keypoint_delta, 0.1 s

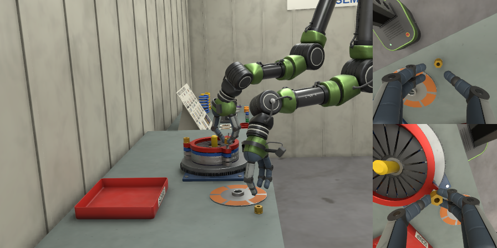R 125 378 1512, 6 100 -3, 86 -7 -50, 9, tips 0 -13 143, 12 13 146, -12 13 146. L 183 440 1178, 5 100 7, -61 9 -79, 35, tips 0 27 145, 12 -25 147, -12 -25 146. Base. Camera 519, -1 20 98, 100 6 0

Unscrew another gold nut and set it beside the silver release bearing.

R499487501508499495492501505t500530482i500475487m500475487 L499500500503500504498501497t500500500i500500500m500500500 B500500500
